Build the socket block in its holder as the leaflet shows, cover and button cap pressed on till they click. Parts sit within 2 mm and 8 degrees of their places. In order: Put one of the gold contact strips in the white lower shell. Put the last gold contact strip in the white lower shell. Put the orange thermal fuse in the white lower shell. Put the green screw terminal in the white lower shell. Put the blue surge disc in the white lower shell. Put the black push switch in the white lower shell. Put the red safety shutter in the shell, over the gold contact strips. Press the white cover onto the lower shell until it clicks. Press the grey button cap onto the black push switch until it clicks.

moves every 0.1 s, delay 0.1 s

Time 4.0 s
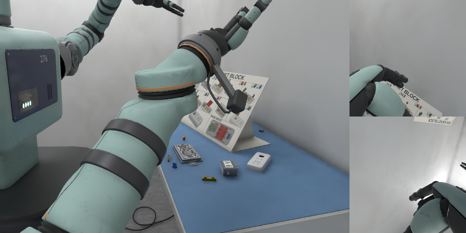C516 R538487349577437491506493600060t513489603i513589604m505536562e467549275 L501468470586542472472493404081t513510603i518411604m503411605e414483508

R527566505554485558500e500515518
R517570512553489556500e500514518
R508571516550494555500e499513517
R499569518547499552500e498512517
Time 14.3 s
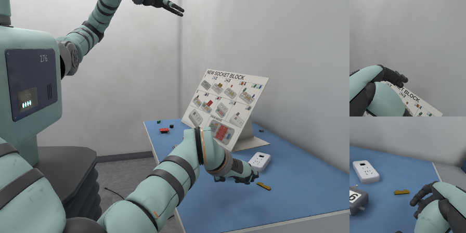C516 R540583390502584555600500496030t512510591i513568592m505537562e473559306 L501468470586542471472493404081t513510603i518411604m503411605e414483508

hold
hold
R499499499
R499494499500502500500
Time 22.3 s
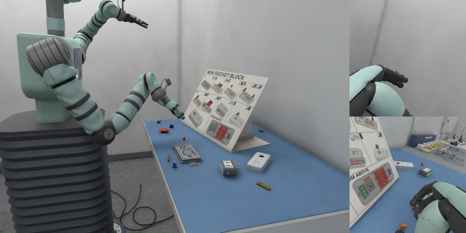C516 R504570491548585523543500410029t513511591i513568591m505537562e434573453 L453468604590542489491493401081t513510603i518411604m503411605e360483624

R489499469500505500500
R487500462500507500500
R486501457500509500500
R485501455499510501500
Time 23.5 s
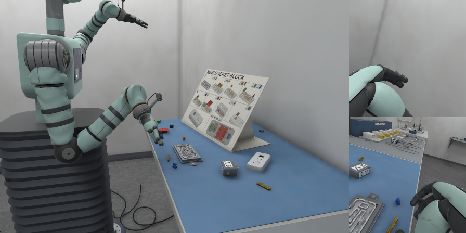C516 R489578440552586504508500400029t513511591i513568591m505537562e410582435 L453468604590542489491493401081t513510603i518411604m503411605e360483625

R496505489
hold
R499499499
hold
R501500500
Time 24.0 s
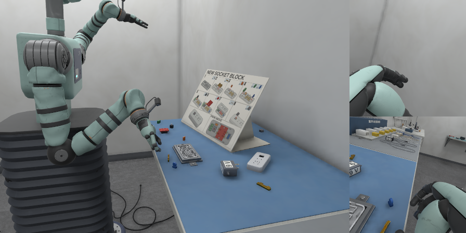C516 R488580436552586503506500400029t513511591i513568591m505537562e406582431 L453468604590542489491493401081t513510603i518411604m503411605e360483625

R506504502500501500500
R511508505
R514513507500502500500
R513516506500502500500
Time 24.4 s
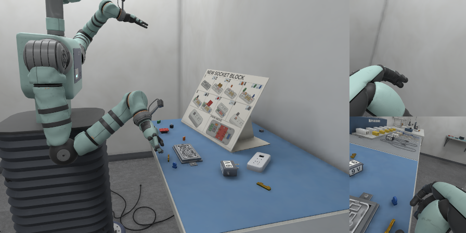C516 R491583437552586502505500400029t513511591i513568591m505537562e408581432 L453468604590542489491493401081t513510603i518411604m503411605e360483625

R508515504e506499495
R503512501
R499506499
hold
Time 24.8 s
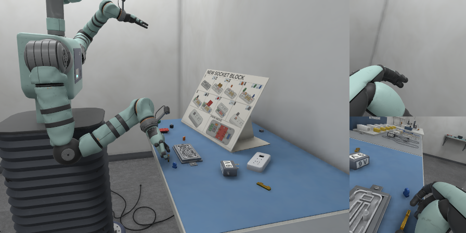C516 R495590440551586501503499400029t513511591i513568591m505537562e411581431 L453468604590542489491493401081t513510603i518411604m503411605e360483625

hold
Rt500503500i500497500
Rt501505500i501495500
Rt501505500
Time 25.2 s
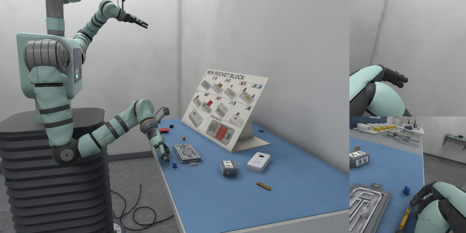C516 R495590440551586501503500400027t513512591i513567592m505537562e411581430 L453468604590542489491493401081t513510603i518411604m503411605e360483625

Rt501504500i501495500
Ri500495500
Ri500495500
Rt499496500i500495500
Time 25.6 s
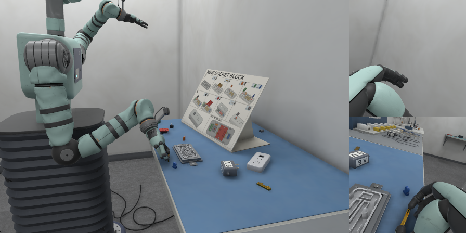C516 R495590440552586501503500400019t514517591i514561592m505537562e411581430 L453468604590542489491493401081t513510603i518411604m503411605e360483625

R500499499i501495500
Ri501495500
Rt500498500i501495500
Ri500495500
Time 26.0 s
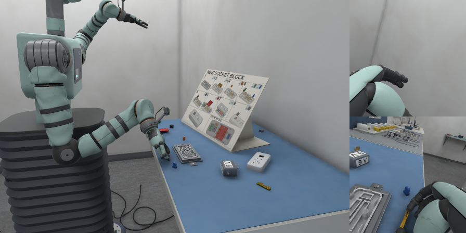C516 R495590440551586501503500400020t513513591i515555592m505537562e411581430 L453468604590542489491493401081t513510603i518411604m503411605e360483625

Ri500495500
Rt500502500i500499500
Rt500505499i500498498m500500499
Rm500500497
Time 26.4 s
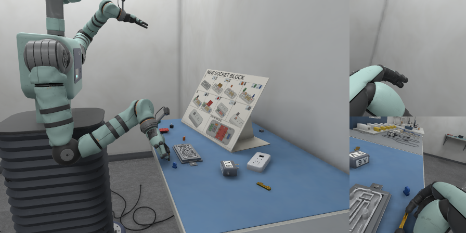C516 R495590440551586501503500400019t513513591i515552592m505537562e411581430 L453468604590542489491493401081t513510603i518411604m503411605e360483625

R499497499t500505499i501495498
R500494499m500500497
R500490499m500500497
R499487499t499502499i501493497
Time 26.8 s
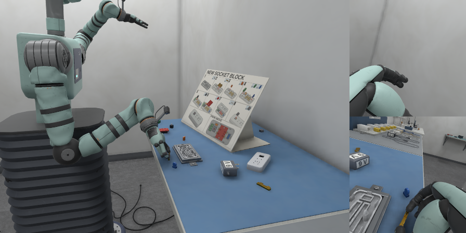C516 R495589440551586501503500400017t514516591i515555593m505537559e411581431 L453468604590542489491493401081t513510603i518411604m503411605e360483625

R499485499m500500497
R499485499
R499490499
hold
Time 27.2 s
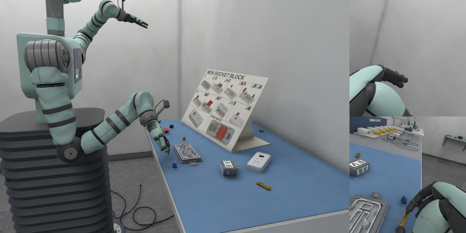C516 R495583440551586501503500400018t514515592i514554593m505537555e412581434 L453468604590542489491493401081t513510603i518411604m503411605e360483625

hold
hold
hold
R501489500500499500500e507499502
R505480501500498500500e514498505
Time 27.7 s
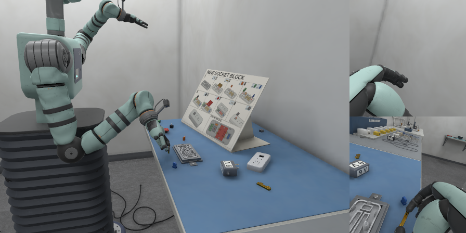C516 R495582440551586501503500400018t514515592i514554593m505537555e413581435 L453468604590542489491493401081t513510603i518411604m503411605e360483625

R517478503500496500500
R530480506500495500500
R538486508500494500500t499503498m500501499
R541491508500493500500t499504498i502492496m500501498e536487494
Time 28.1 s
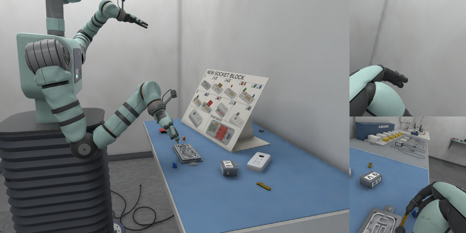C516 R505574443551586505509500400018t514515592i514554593m505537555e423579438 L453468604590542489491493401081t513510603i518411604m503411605e360483625

R535495508500493500500t499505498i502491496e530488489
R525500506501493499500t500506497i502490495
R503509501501493499500t499507497i501489495m500500499
R483517496500494500500
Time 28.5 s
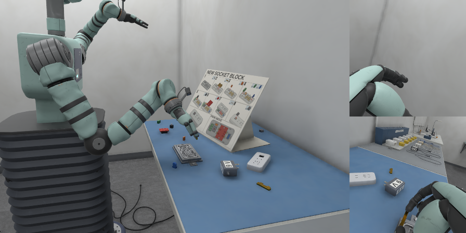C516 R518573447550586510520500402018t513516592i515555593m505538553e435574435 L454468604590542489491493401081t513510603i518411604m503411605e360483625

R483519496500496500500t499505497i501490495
R493517498t499506496i502489494
R498510498500499500500i502490495
R500503499t499502497i502492496
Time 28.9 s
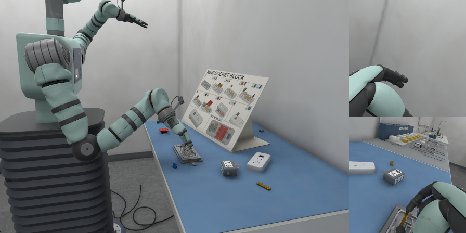C516 R513581446549586512524500403017t513516592i514555593m505538553e428577429 L453468604590542489491493401081t513510603i518411604m503411605e360483625

Ri501493497
Rt499501498m500500501
Ri501492496
R498502502501499500500
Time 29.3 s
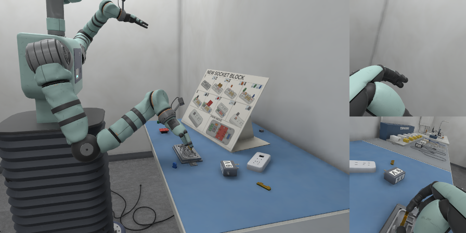C516 R513582446549586512525500403018t513516591i514555593m505538553e428577428 L453468604590542489491493401081t513510603i518411604m503411605e360483625

R498505504501499499500
R499507503501499499500
R500507501e499499493
R499504499
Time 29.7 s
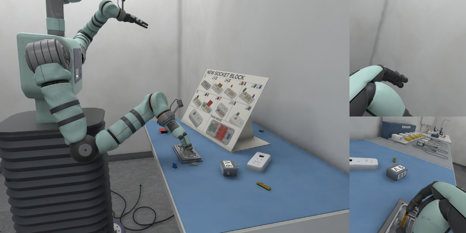C516 R513585447550586514526500404018t513515592i514554592m505538554e427577427 L453468604590542489491493401081t513510603i518411604m503411605e360483625

hold
hold
hold
R500499499500501499500
R500500499500502497500
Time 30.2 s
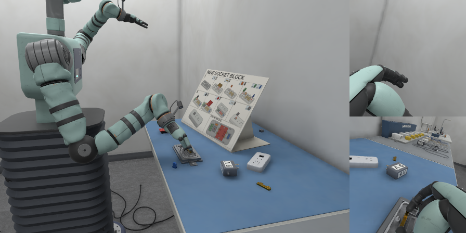C516 R513586447550586514526501404018t513515592i514554592m505538554e427577426 L453468604590542489491493401081t513510603i518411604m503411605e360483625

R500501499
R499501499
R499502499
R499502499
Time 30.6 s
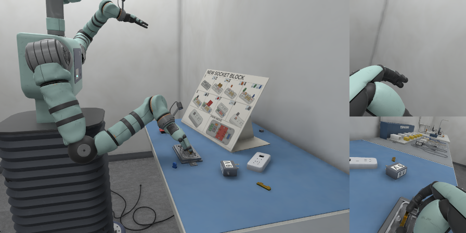C516 R513586447552584513525500403018t513515592i514554592m505538554e426577425 L453468604590542489491493401081t513510603i518411604m503411605e360483625

hold
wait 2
Rt500501499i501496499
Rt500499500i500499500
Ri500501500
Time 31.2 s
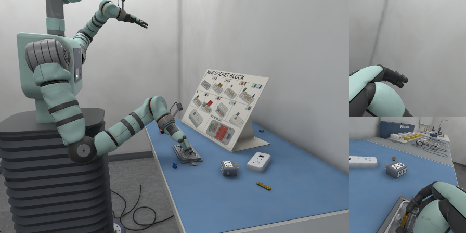C516 R513587447552584513525500403018t513515592i515554592m505538554e426577425 L453468604590542489491493401081t513510603i518411604m503411605e360483625

Rt500498500i500502500
Rt500497500i500504500
Rt499496499i499509499m500499503
Rt500499499m500500505
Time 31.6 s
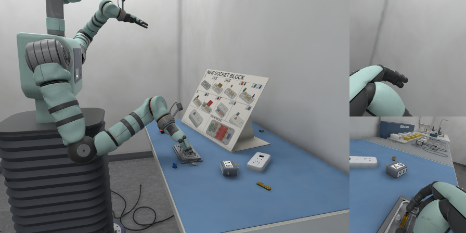C516 R513587447552584513525500403021t513513591i515556592m505538554e426577425 L453468604590542489491493401081t513510603i518411604m503411605e360483625

Rt501502499m500500505
R500498499t501504500m500500505
R500496499t501503500m500499504
R499492499
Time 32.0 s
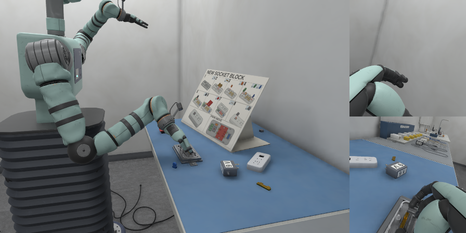C516 R513587447552584513525500403024t513513591i514564591m505537559e426577425 L453468604590542489491493401081t513510603i518411604m503411605e360483625

R499489499
R499484499500500501500m500500501
R499478499499500502500
R499471494499500505500t499495500i499505500e513497514
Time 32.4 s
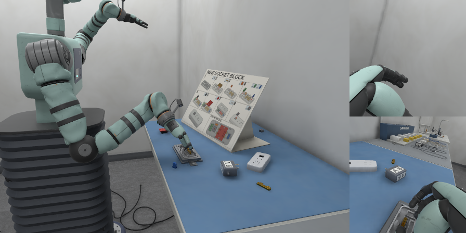C516 R513582447551585513525500403023t513515591i514564591m505536562e427577428 L453468604590542489491493401081t513510603i518411604m503411605e360483625

R498465483498500508500
R496468470497499511500
R493479459497499513500t500498500
R492489453496499514500e511495495
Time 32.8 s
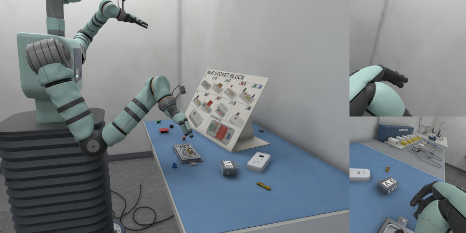C516 R512569440541590511526500403029t513511591i513568591m505537562e433575434 L453468604590542489491493401081t513510603i518411604m503411605e360483625

R492495450496499514500e510495487
R493497449496499514500
R493498450495499515500e510493492
R492498450495499515500e511493494
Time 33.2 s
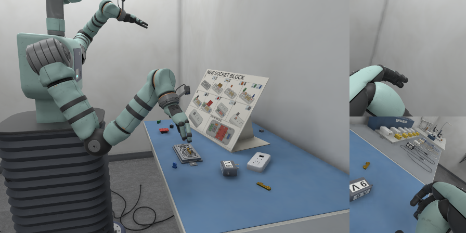C516 R509567418520598506528501404030t513510591i513569591m505537562e438573431 L453468604590542489491493401081t513510603i518411604m503411605e360483625

R492499451495499515500e512492492
R492499451495499516500e512491489
R492499450495499516500e511490484
R492499450494499515500
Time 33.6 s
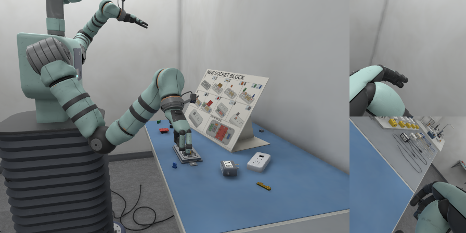C516 R506567396497600500530501405030t513510591i513569591m505537562e443569428 L453468604590542489491493401081t513510603i518411604m503411605e360483625

R492499450494498515500
R492499450495498515500
R492500451495499515500
R492500451495499514500e496482460
